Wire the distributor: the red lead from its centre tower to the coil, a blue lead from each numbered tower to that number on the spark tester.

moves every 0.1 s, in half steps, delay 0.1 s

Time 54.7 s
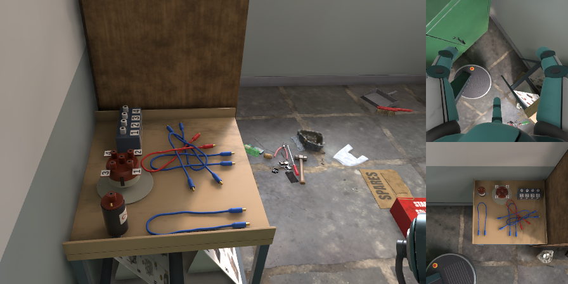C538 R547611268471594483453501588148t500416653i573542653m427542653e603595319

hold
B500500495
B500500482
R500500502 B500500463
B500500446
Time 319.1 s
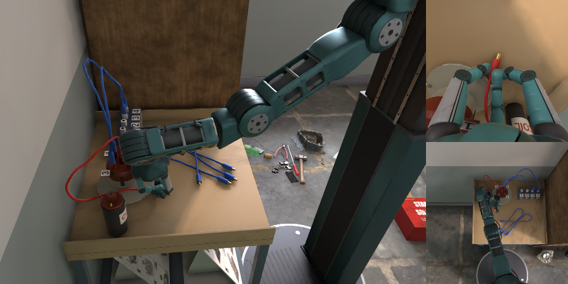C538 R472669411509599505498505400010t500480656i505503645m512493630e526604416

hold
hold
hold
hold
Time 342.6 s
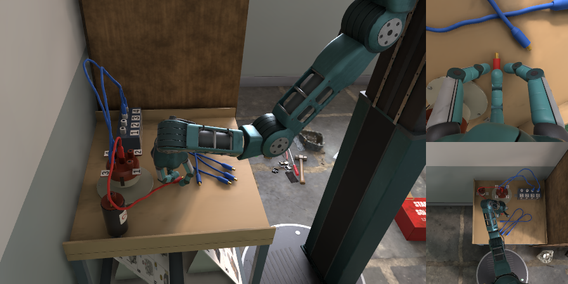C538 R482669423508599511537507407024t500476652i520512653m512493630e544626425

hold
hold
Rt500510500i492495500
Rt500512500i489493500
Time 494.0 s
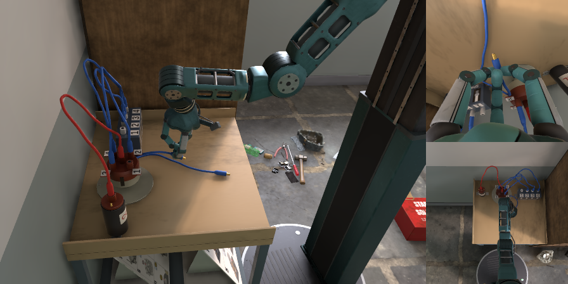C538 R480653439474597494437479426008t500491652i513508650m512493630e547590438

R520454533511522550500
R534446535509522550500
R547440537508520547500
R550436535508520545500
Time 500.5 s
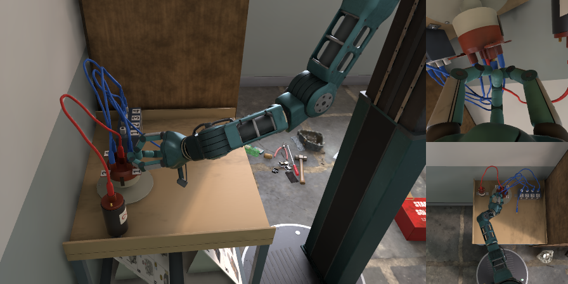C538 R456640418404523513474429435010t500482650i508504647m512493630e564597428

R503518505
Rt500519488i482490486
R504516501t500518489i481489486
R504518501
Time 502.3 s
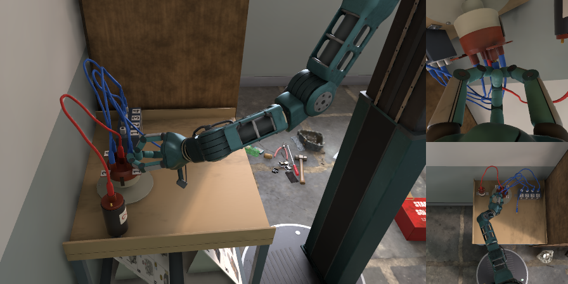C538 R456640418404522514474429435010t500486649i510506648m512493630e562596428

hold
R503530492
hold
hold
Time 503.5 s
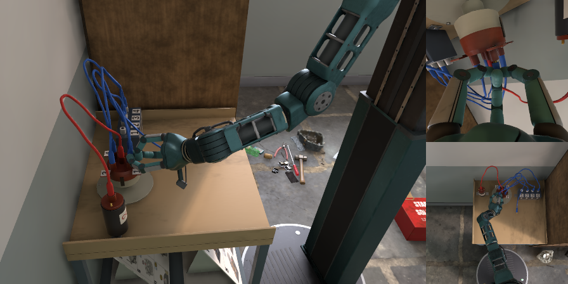C538 R456641418403521514474429435009t500487649i511506648m512493630e562596427

R503536490
hold
R503538492
hold
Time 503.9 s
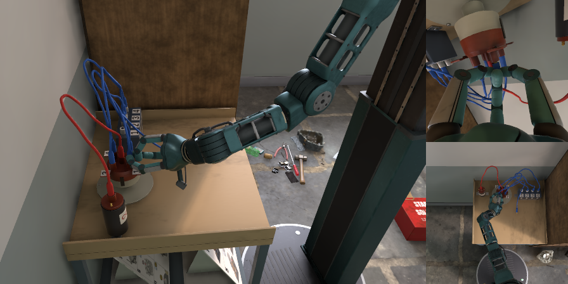C538 R456642419403522514474429435009t500488649i512507648m512493630e562596427

R507530491
hold
hold
hold
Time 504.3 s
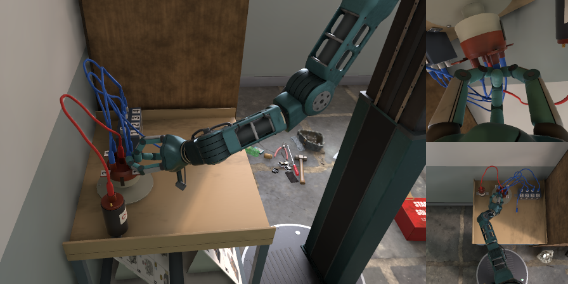C538 R456642418403522514474429435009t500488648i512507648m512493630e561595427

hold
R507520493
R505512495
R505504497
R505496497
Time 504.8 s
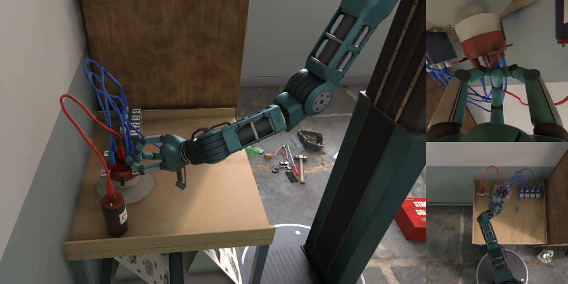C538 R456642418404523514474429434009t500488649i512507648m512493630e562596427

R504496499
R502496498
hold
hold
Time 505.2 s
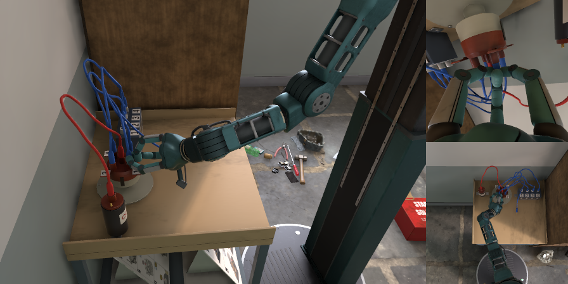C538 R456642418404525514472430434009t500488649i512507648m512493630e563596428

Rt500487501i511507499
Rt500483500i512507500
Rt500483499i513507500
Rt500496498i510506503
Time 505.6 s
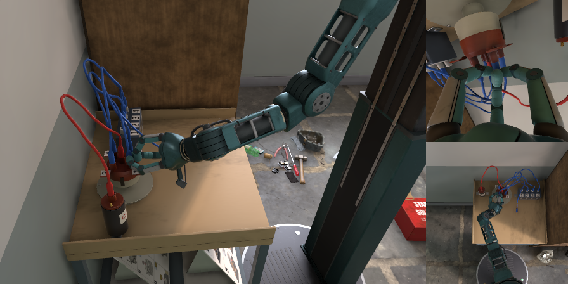C538 R456641418404525513473430434019t500479649i516510647m512493630e563596428

Rt500507499i502501504
Rt500510499i498499504
Rt500508500i496497503
hold
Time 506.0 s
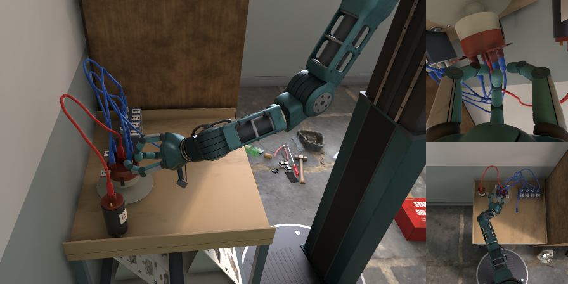C538 R456641418404525513473429435025t500479648i524514651m512493630e563596428

R502500500
hold
hold
hold
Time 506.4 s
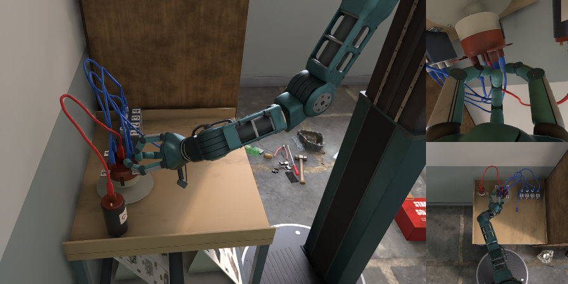C538 R456641418404525513473429435020t500483647i521512653m512493630e563596428

R502498498
R508496497
R519492496
R524488499500500498500
R534488503505500495500
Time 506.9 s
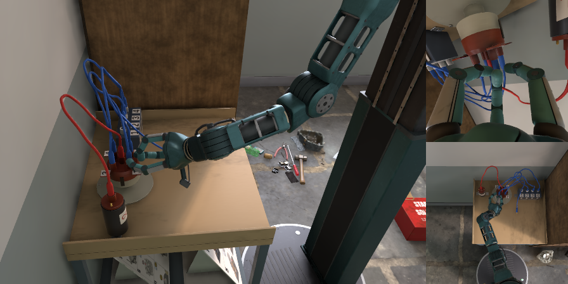C538 R459640418404525513473429435020t500483647i521512653m512493630e565597429

R539488507510500489500
R543492514515500480500
R542494518518502472500
R539502524521504463500
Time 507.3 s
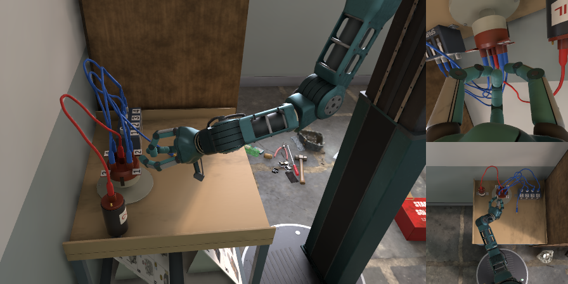C538 R467638420407534515465438430020t500483647i521512653m512493630e570599431

R534504529522504457500
R528506532518504454500
R524510534515504452500
R517512535509502449500
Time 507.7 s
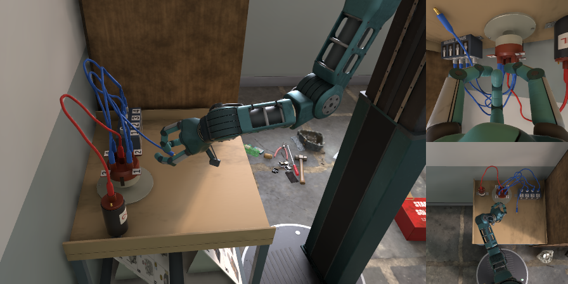C538 R474640426422558524448461424020t500483647i521512653m512493630e569599430

R515516538505500448500
R510520544501496450500
R504524547497492451500
R499530554492484455500
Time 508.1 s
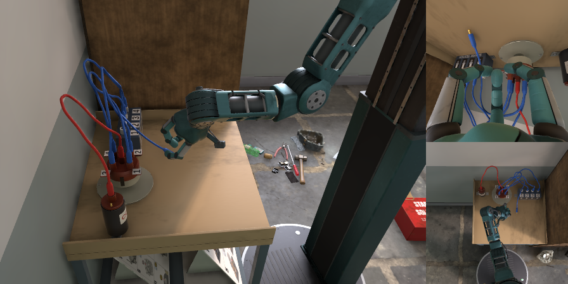C538 R478644434447581525440484422020t500483647i521512653m512493630e560596430

R496534560487478460500
R491538563485472466500
R487540563484468472500
R488538557487470480500
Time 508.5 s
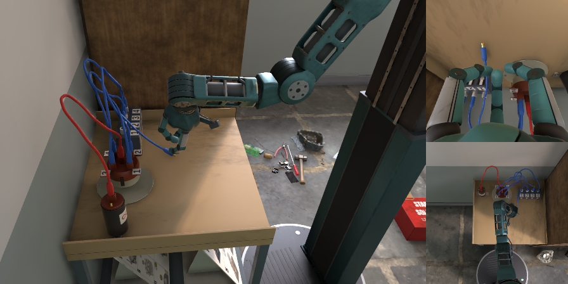C538 R477652446468594509450492414020t500483647i521512653m512493630e552593436

R490530547489474488500
R492522531493480493500
R495514520494486497500
hold
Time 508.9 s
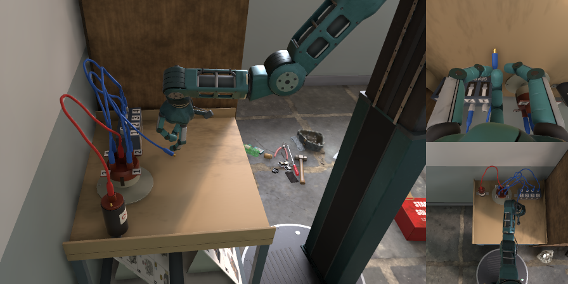C538 R475658454476597497465489407020t500483647i521512653m512493630e548591442

hold
hold
R500500500
hold
hold
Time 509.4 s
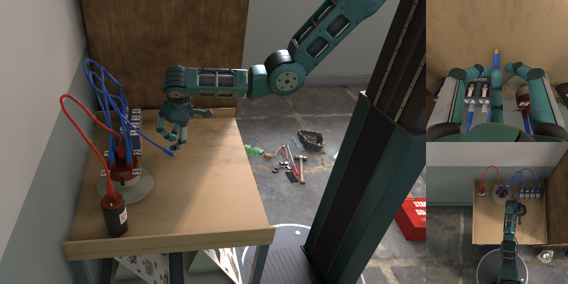C538 R475658455476597496466488407020t500483647i521512653m512493630e549591442

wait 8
Rt500494501
hold
hold
hold
hold
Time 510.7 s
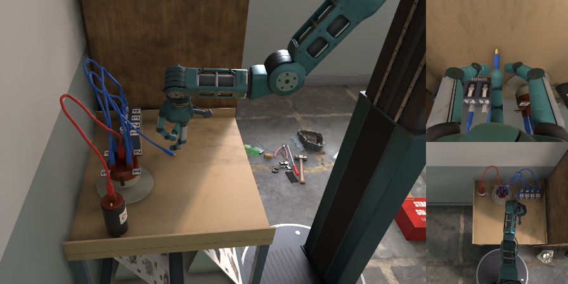C538 R475658455476597496466488407024t500477648i521512653m512493630e549591442

hold
Rt500499500
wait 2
R496508499
R492518499
R488524498500500502500
R488528498499500504500
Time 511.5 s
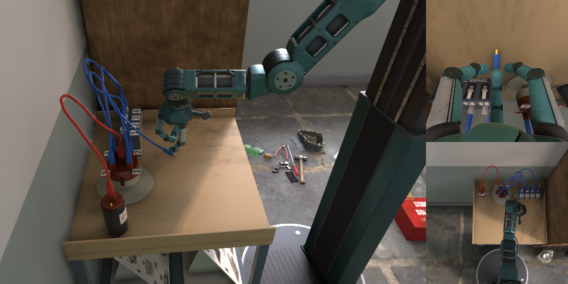C538 R474660455476597496466488407024t500476648i521512653m512493630e547590442

R490526499
R492522499499502504500
hold
hold
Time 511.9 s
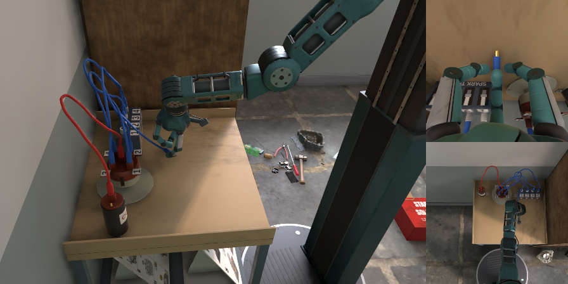C538 R472665454473596496466487407024t500476648i521512653m512493630e545588442

R500500500
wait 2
R500502500
R500504500
hold
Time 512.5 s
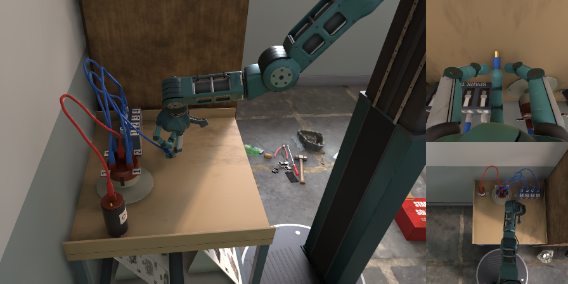C538 R472666454473596496466487407024t500476648i521512653m512493630e545588442

hold
hold
Rt500516500i488493498
Ri481489490
Ri481489489
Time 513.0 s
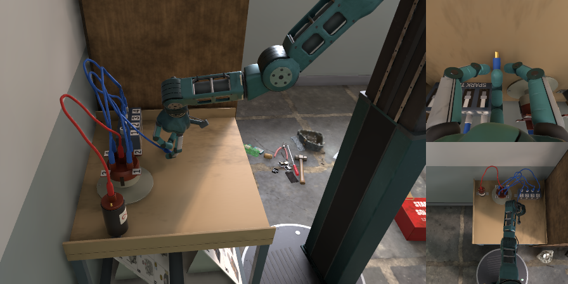C538 R472666454473596496466487407021t500479649i519511652m512493630e544588442

Rt500510498i482489488
Rt500518492i482490488
Rt500524487i482490487
Rt500525486
